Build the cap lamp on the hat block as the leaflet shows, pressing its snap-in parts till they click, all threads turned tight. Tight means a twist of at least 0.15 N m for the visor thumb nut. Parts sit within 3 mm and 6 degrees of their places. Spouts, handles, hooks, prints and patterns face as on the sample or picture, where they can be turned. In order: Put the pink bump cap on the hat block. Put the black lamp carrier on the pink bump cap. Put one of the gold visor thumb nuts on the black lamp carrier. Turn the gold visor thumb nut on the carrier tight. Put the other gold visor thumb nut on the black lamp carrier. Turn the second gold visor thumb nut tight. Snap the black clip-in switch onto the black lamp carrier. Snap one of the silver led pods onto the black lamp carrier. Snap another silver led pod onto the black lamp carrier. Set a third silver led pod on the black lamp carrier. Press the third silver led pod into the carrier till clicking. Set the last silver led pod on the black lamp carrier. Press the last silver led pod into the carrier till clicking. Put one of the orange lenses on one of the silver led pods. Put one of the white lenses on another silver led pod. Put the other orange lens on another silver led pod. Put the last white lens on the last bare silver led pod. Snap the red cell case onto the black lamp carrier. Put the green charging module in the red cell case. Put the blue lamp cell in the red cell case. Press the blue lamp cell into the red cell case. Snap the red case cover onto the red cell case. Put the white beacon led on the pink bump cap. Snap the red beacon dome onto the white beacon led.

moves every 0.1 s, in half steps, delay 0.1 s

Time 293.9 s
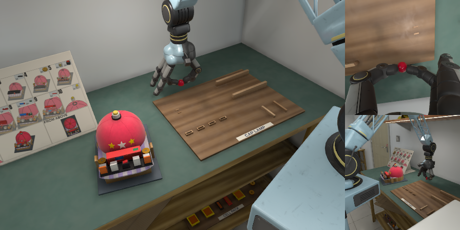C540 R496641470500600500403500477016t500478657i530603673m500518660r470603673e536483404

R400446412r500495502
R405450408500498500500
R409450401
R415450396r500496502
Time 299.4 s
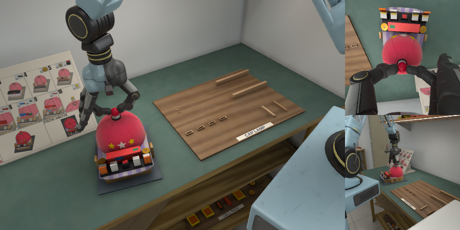C540 R451623407500600501403500474016t500479658i530602674m500518660r470595676e523471365

R500502500t500510495i500503498m500483491
R500500500t500500501i500501500m500499500
R500498500t500499500m500500501
R500492500i500501499m500501500
R500482500t500499499
R501466499t500499499m500501499r500502499
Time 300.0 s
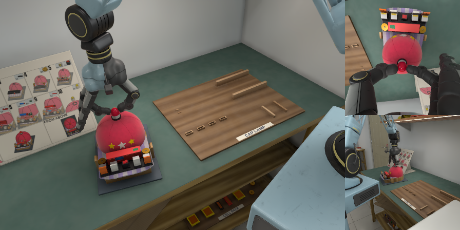C540 R451621407500600501403500474018t500477658i530602674m500519660r470595676e523471365

R510452494i500509495m500503500r500512494
R522444489t500499500i500516489r500517491
R545452476r500516490
R569466463i500511491r500515489
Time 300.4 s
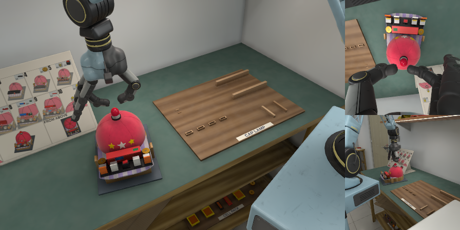C540 R455611405500600501403500474022t500476657i530615665m500522660r470610668e532465361

R589482453i500509493r500512491
R596490449i500507494
R589498453r500505496
R572500460i500502498r500503497
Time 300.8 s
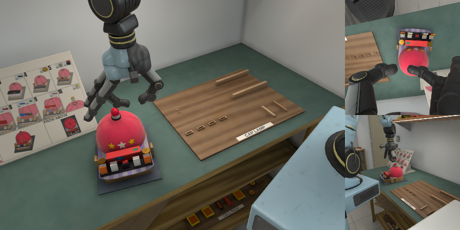C540 R474608395499600501403500474022t500476657i530623658m500522660r470622659e546457354

R553500472
R537500481
R520500490
Rr500501500
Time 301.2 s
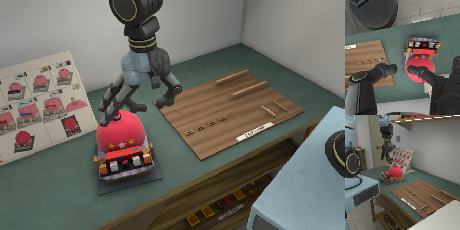C540 R482608391500600501403500474022t500476657i530624657m500522660r470624657e552455352

hold
R500502500499500499500
hold
R500500500t500498503i500499501m500502502r500498502
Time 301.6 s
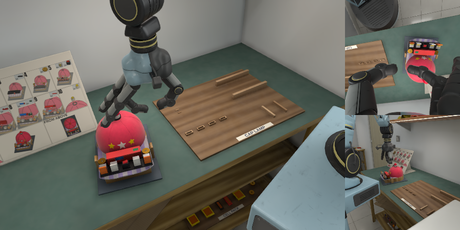C540 R482609391501600500403501474022t500476657i530624657m500522660r470625657e552455352

Rt500484515i500491508m500517513r500490508
Rt500461521i500479515m500542520r500478515
Rt500445515i500472517m500555514r500472517
Rt500448504i500475513m500548503r500476512
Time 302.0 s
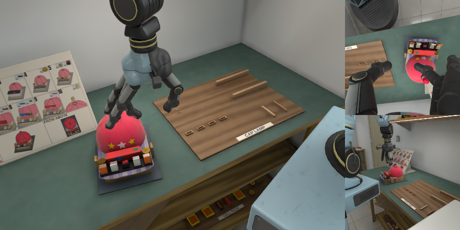C540 R482608391501600500403501474097t500442679i530605671m500562681r470605671e552455352

Rt500469499m500527498r500486507
Rt500483497m500513498
Rt500494498
hold
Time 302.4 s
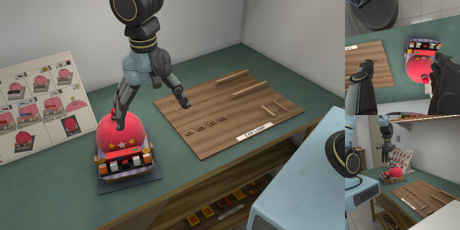C540 R482608391501600500403501474152t500408677i530591678m500591678r470591678e552455352

hold
hold
hold
hold
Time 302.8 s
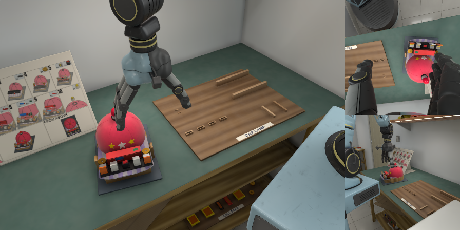C540 R482608391501600500403501474152t500408676i530591678m500591678r470591678e552455352

hold
hold
hold
hold
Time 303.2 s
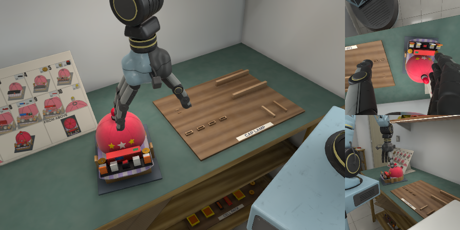C540 R482608391501600500403501474152t500408676i530591678m500591678r470591678e552455352

hold
hold
hold
hold
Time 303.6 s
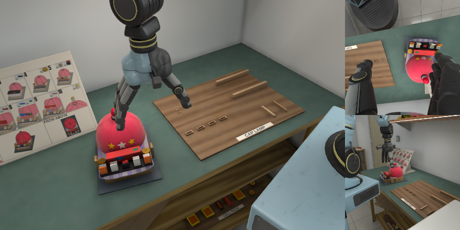C540 R482608391501600500403501474152t500408676i530591678m500591678r470591678e552455352

done
